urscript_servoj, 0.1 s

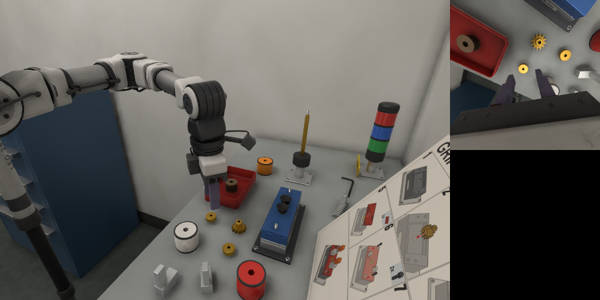R joints -60 92 93 126 92 87 -74, 632 -16 75, 2 2 -100, 13 -99 -1, 42. Torso joints 629. Base. Camera 594 -459 409, 14 89 -44, 99 -17 -2
servoj([-1.0495, 1.6029, 1.6190, 2.2046, 1.5998, 1.5207, -1.2869])
rq_move(158)
set_torso([0.629])
set_base([0.000, 0.000, 0.0000])

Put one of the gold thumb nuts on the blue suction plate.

servoj([-1.0740, 1.5779, 1.6524, 2.2006, 1.6167, 1.4981, -1.2244])
